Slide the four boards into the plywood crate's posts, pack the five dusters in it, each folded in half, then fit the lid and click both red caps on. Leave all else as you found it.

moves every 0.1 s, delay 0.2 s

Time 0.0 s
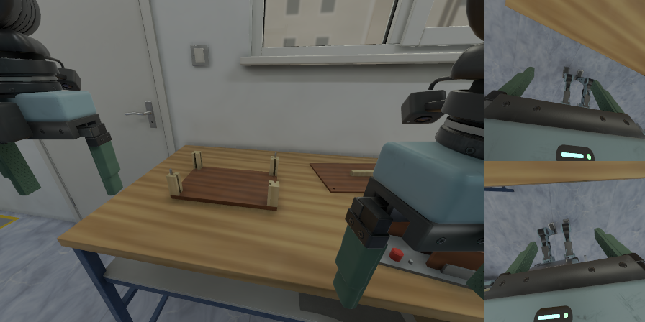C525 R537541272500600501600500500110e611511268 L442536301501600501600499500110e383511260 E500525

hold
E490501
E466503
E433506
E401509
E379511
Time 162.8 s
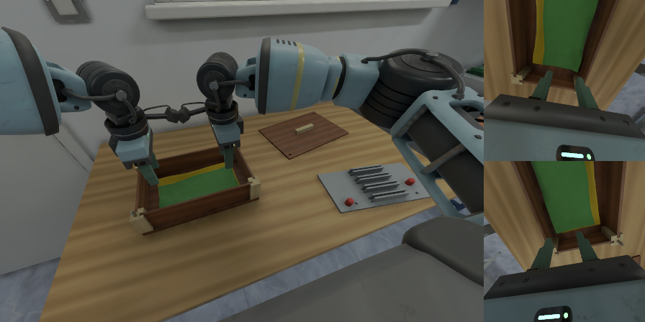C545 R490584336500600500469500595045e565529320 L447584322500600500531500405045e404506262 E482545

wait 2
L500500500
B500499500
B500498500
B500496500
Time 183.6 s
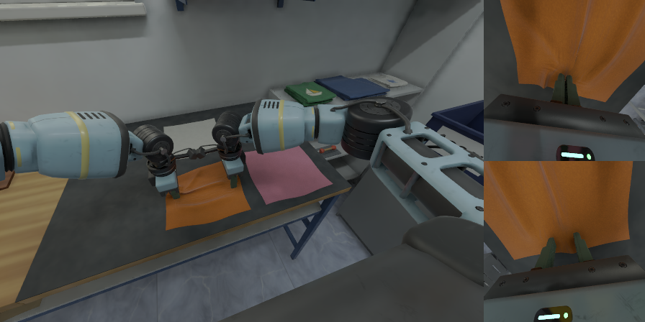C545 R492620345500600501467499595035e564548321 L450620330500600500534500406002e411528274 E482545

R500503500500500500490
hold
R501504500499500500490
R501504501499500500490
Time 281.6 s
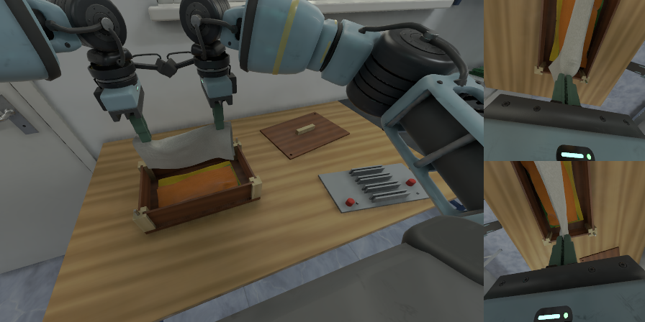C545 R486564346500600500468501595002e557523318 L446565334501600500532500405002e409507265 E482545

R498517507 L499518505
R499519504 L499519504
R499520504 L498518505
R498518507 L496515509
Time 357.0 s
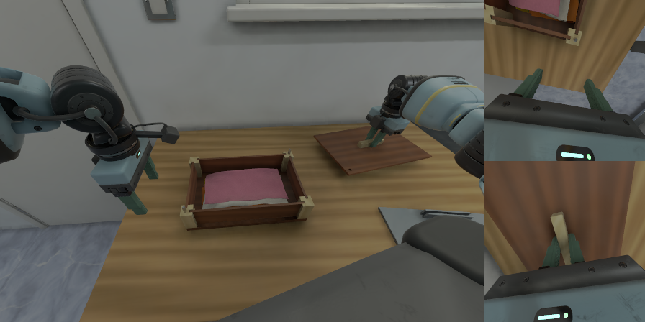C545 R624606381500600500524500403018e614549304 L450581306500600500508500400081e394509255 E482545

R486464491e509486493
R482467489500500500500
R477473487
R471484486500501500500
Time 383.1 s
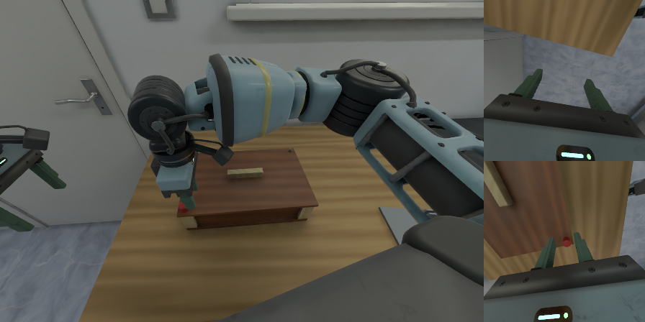C545 R475584306500600500507500400036e551532319 L406576295500600500508500400081e371515226 E482545

R550501503
R550501503e550500494
R551501504
R550500504
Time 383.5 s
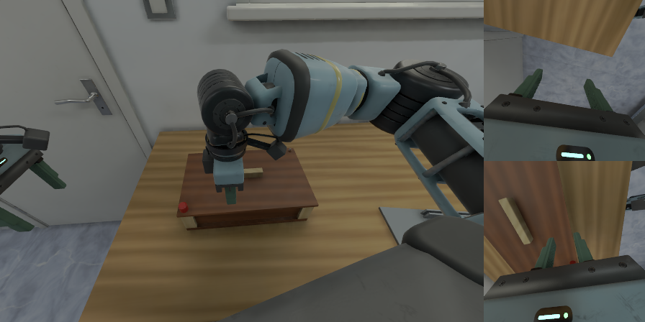C545 R497583308500600500507500400036e573533320 L406576295500600500508500400081e371515226 E482545

R550500504
R550500504
R550501504
R550501504e547503471
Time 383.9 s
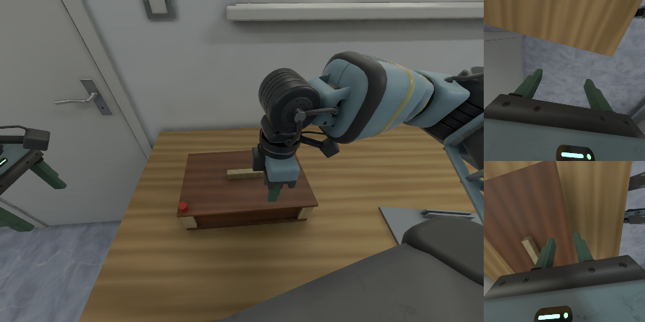C545 R519583309500600500507500400036e596535314 L406576295500600500508500400081e371515226 E482545

R550501503e546503467
R550501502e542504464
R550502499
R550502495
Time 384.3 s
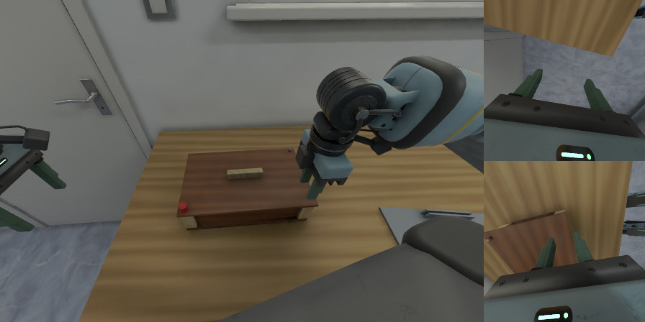C545 R542583311500600500507500400036e618537301 L406576295500600500508500400081e371515226 E482545

R549502493
R550503493
R550504493
R549504493500500500503
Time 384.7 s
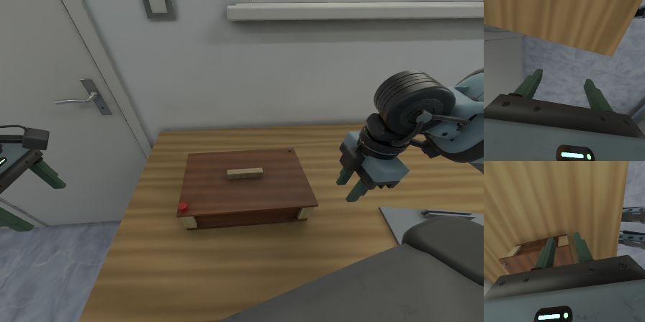C545 R564584309500600500507500400036e635540282 L406576295500600500508500400081e371515226 E482545

R549503493
R549503493
R549503493e509508453
R550503493e505508456
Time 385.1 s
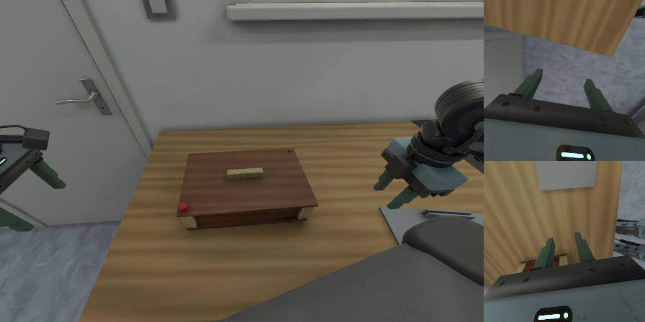C545 R586586306500600500507500400039e645543259 L406576295500600500508500400081e371515226 E482545

R549503493e502508461
R549503493e500506465
R549503493e499497466
R550504493e498492470
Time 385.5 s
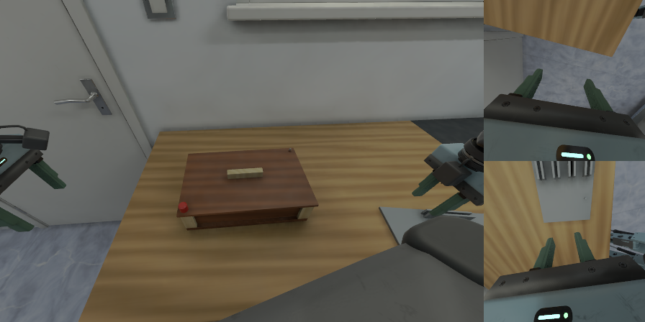C545 R608587303500600500507500400039e648546239 L406576295500600500508500400081e371515226 E482545

R550503493e497494477
R550503494e497498481
R550503493e497501485
R549503493e498501488
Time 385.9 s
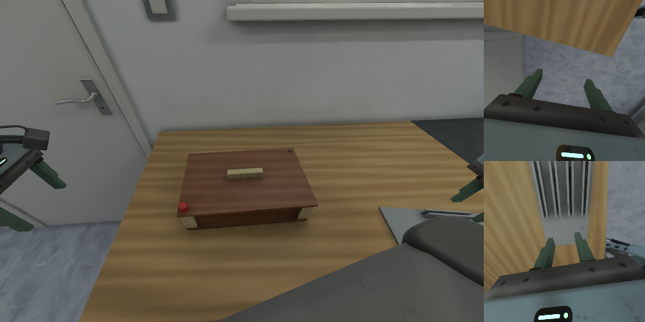C545 R630589300500600500507500400039e647545225 L406576295500600500508500400081e371515226 E482545

R549506492e499501492
R548509490e499499493
R547513488e498500492
R545515487e498504494
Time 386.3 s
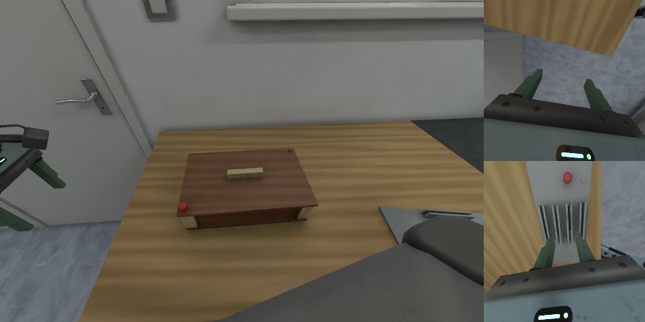C545 R652591297500600500507500400039e646546220 L406576296500600500508500400081e371515227 E482545

R539517488
R530519491
R517519495
R505517499
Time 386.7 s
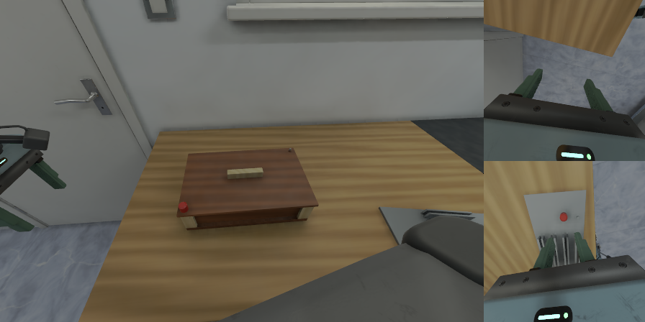C545 R671597291500600499507499400039e646546218 L406576295500600500508500400081e371515226 E482545

R500510500
hold
R500500500
hold
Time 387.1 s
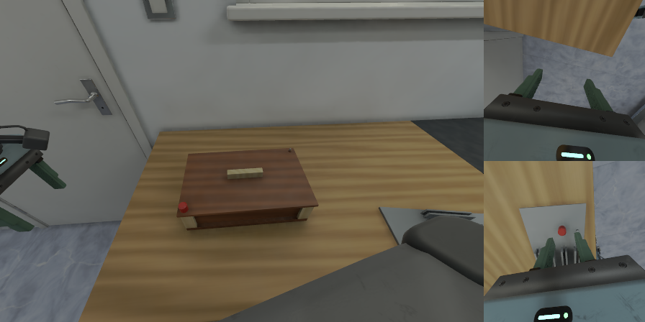C545 R676604289501600499507499400039e646547218 L406576295500600500508500400081e371515226 E482545

R500501501
R499507502
R498513503501499501497e500506501
R498516503e500509502
R498517503
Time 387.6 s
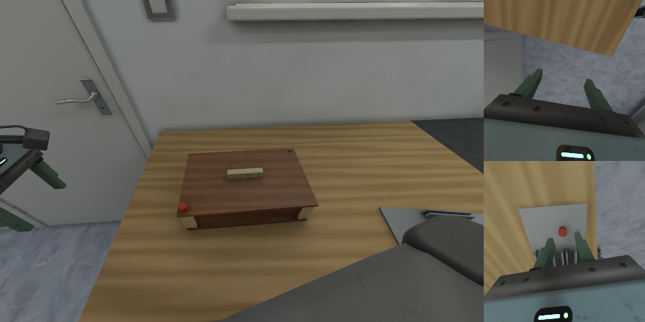C545 R675606290501600499508499400038e646547219 L406576295500600500508500400081e371515226 E482545

R499517502
R499516501500500500496
R500514500
R500511500
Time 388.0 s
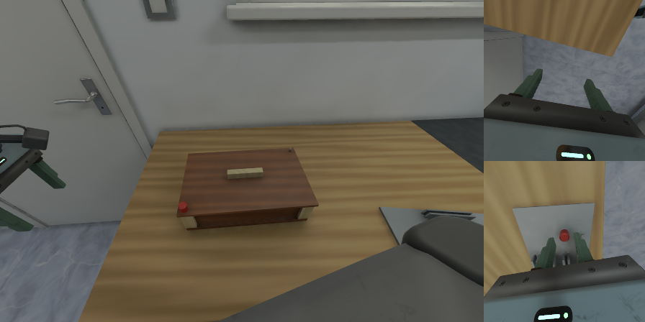C545 R675613291500600500508500400032e646549219 L406575295500600500508500400081e371515226 E482545

R500506500
hold
hold
R500501500500500500495
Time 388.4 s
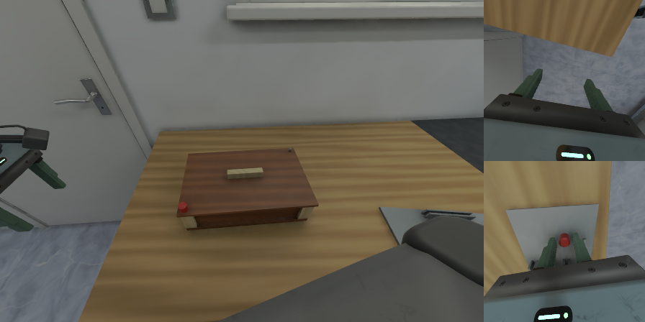C545 R675617291500600500508500400032e646550220 L406575295500600500508500400081e371515226 E482545

R500502499500500500468
hold
hold
hold
hold
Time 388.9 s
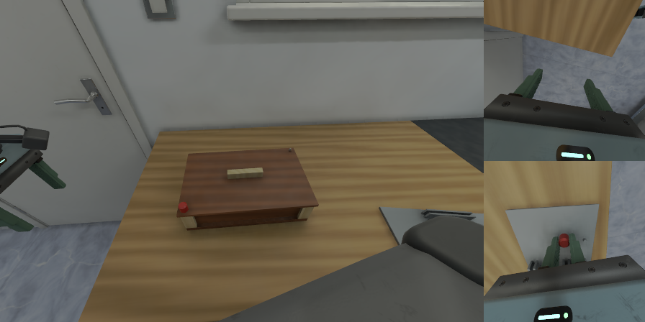C545 R675617291500600500508500400019e646550220 L406576295500600500508500400081e371515226 E482545

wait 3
R500491500
R499480501e499498496
R495470503e499497496
R490465505e500495499
R479468511
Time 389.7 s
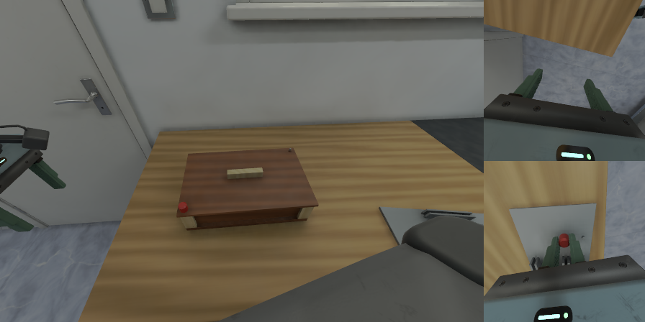C545 R674613291500600500508500400019e646549219 L406575295500600500508500400081e371515226 E482545

R469475516
R464478518
R464479518
R465479518e503498516
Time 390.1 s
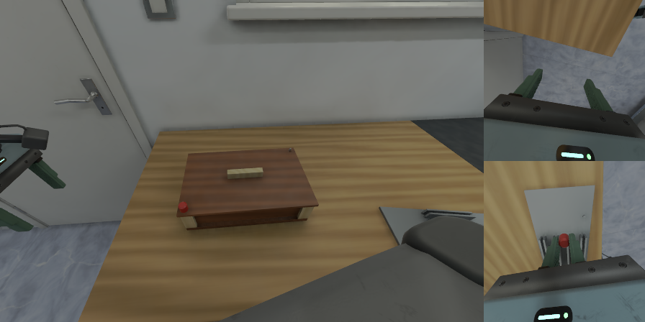C545 R666599295500600500508500400019e646547220 L406575295500600500508500400081e371515226 E482545

R464480519e503500519
R463484519e502499520
R461488519e502499522
R460492520e502499524
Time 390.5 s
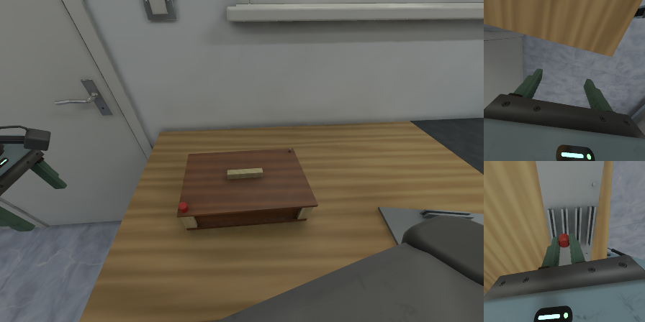C545 R650591304500600500508500400019e647546227 L406576295500600500508500400081e371515227 E482545

R460496521e501498528
R459501520
R459499520
R459498520
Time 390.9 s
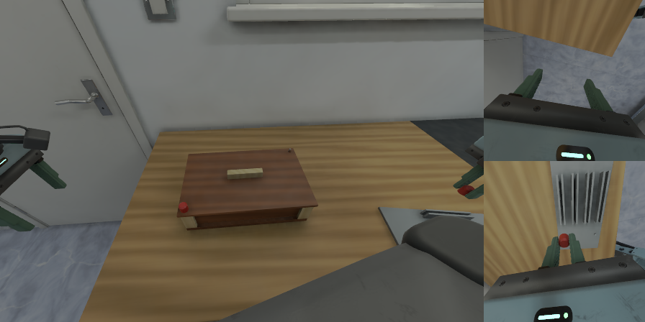C545 R632587313500600500508500400019e648545238 L406576295500600500508500400081e371515227 E482545

R460498520
R460499521
R459499521
R459498520
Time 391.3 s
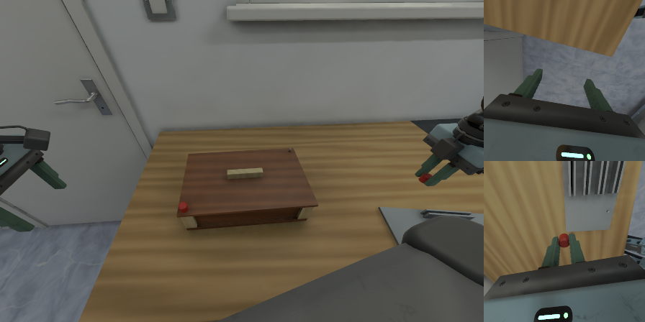C545 R614586321500600500508500400019e647543252 L406576295500600500508500400081e371515227 E482545

R459498520
R460499520
R460499521
R460498521
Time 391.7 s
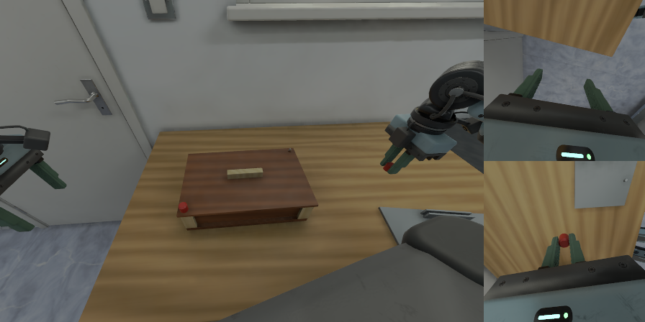C545 R596586330500600500508500400019e642542269 L406576295500600500508500400081e371515226 E482545

R460498520500500500500
R460498520e475495535
R459499521e472493534
R459498521
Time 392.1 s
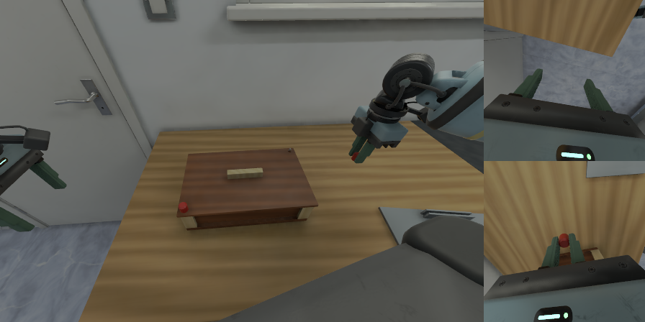C545 R578585339500600500508500400019e633542286 L406576295500600500508500400081e371515226 E482545

R460499520
R460501520
R460503520
R464508518
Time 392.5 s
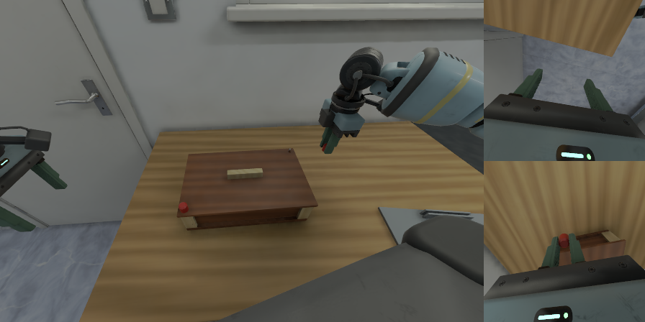C545 R560585349500600500508500400019e620540300 L406576295500600500508500400081e371515227 E482545

R471511515
R479510510
R485508507
R492504504
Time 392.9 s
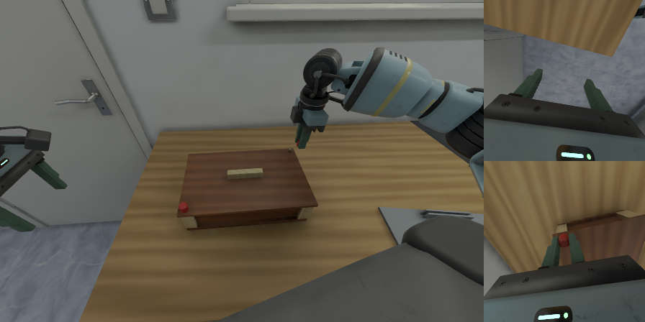C545 R545588356500600500508500400019e606541310 L406576295500600500508500400081e371515227 E482545

R498501501
hold
hold
R500500500
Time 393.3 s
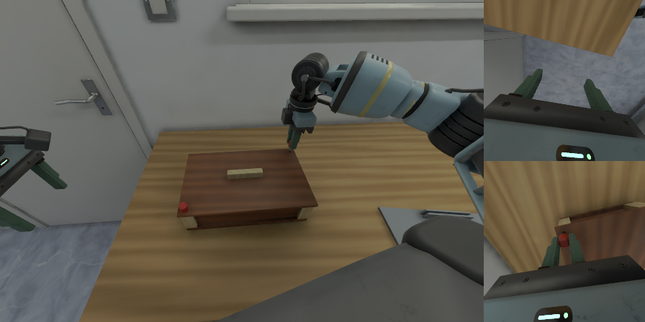C545 R540590358500600500508500400019e602542312 L406576295500600500508500400081e371515227 E482545

R499502500
R498504500
R499504500
R500504500
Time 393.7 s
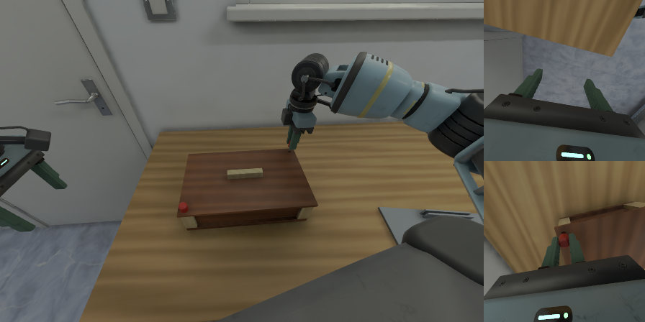C545 R540590358500600500508500400019e602542312 L406576295500600500508500400081e371515227 E482545

R500504500
R500504500
R500504500
R500503500
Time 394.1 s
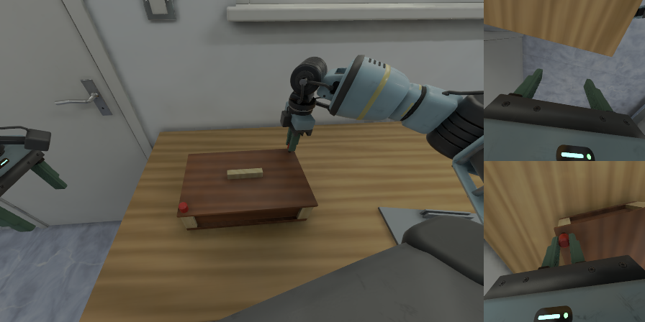C545 R540592358500600500508500400019e602543312 L406576295500600500508500400081e371515227 E482545

R500502500
R500503500
R500503500
R500503500
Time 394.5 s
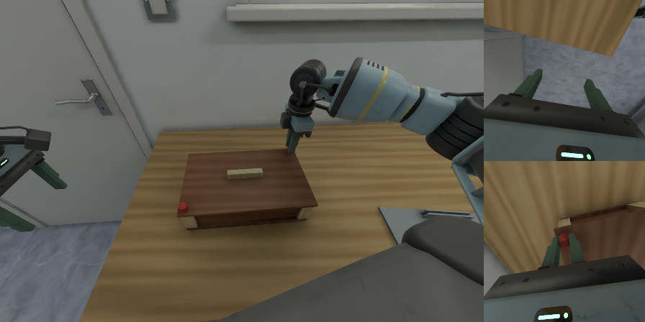C545 R540594358500600500508500400019e602544312 L406576295500600500508500400081e371515227 E482545

R500503500
R500503500
R500503500
R500503500
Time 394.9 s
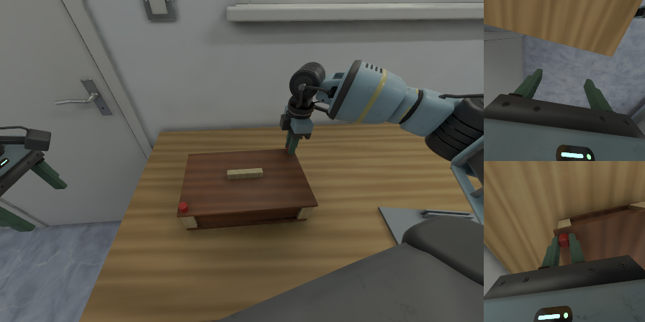C545 R540595358500600500508500400019e602544312 L406576295500600500508500400081e371515227 E482545

R500503500
R500504500
R500505500
R500500500
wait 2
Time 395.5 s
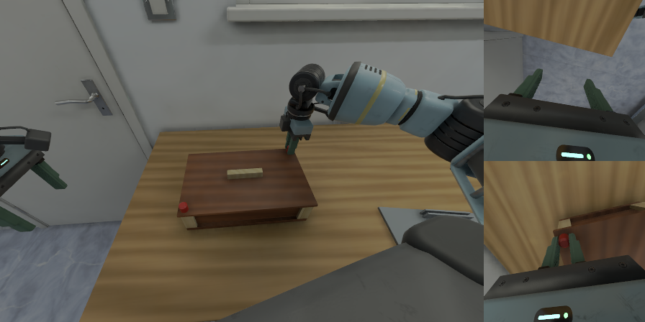C545 R540596359500600501508501400019e602545312 L406576295500600500508500400081e371515227 E482545

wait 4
R500501500
R500503500
R500504500
R500506500
R500507500
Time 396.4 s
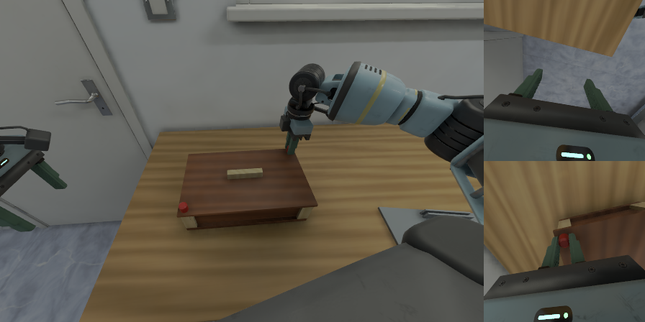C545 R540596359500600500508501400019e602545312 L406576295500600500508500400081e371515227 E482545

R500509500
R500510500
R500512500
R500513500
R500514500
R500515500
hold
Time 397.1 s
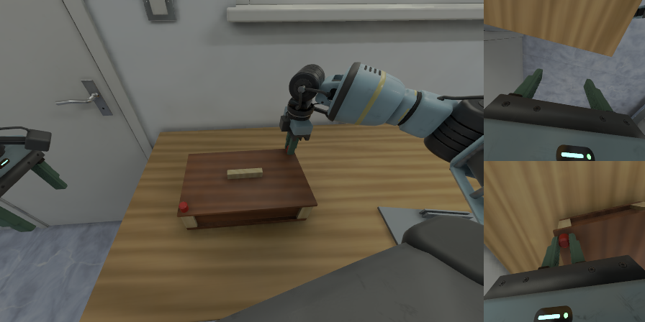C545 R540596359499600501508501400019e602545313 L406576296500600500508500400081e371515227 E482545

R501514500
R501514500
hold
hold
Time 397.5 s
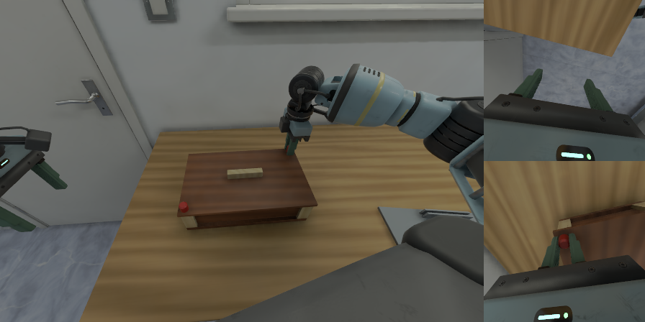C545 R540597359499600501508501400019e602545313 L406576296500600500508500400081e371515227 E482545

R501516500
R501518500
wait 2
R501514500
R501510500
R501506500
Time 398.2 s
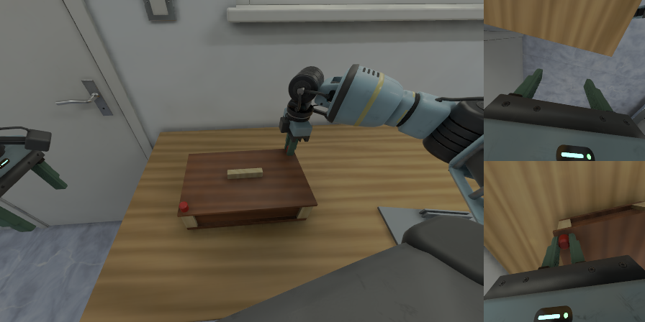C545 R540597359499600501508501400019e602546313 L406576296500600500508500400081e371515227 E482545

R501502500499500500510
hold
hold
hold
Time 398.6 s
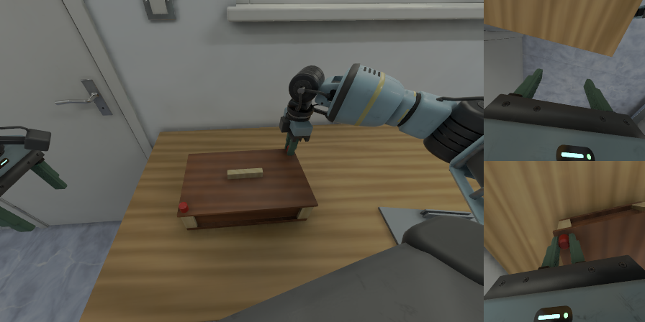C545 R540597358499600500508500400022e602545312 L406576295500600500508500400081e371515227 E482545

R500500500
R500495500
R500488501
R501484501
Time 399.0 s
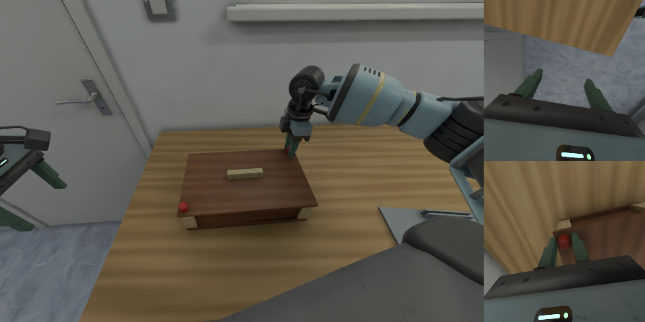C545 R540597358499600500508500400029e602545312 L406576295500600500508500400081e371515227 E482545

R501486500
R500492500
hold
R500500500
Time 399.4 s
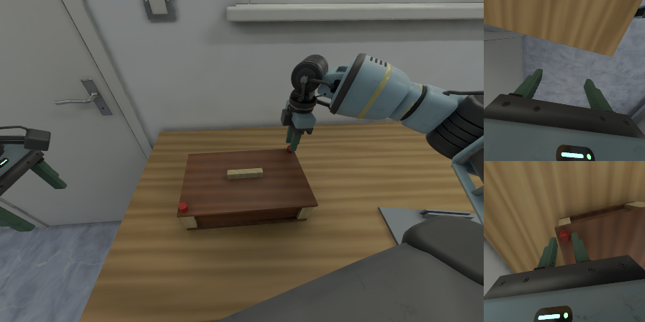C545 R540590359499600500508500400029e602543312 L406576295500600500508500400081e371515227 E482545

R500500500500500499471
hold
hold
hold
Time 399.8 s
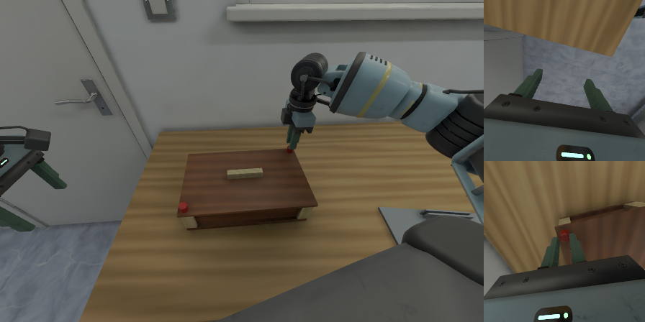C545 R540590359500600500508500400013e602543312 L406576295500600500508500400081e371515227 E482545

hold
hold
R500502500
R500503500
R501505500
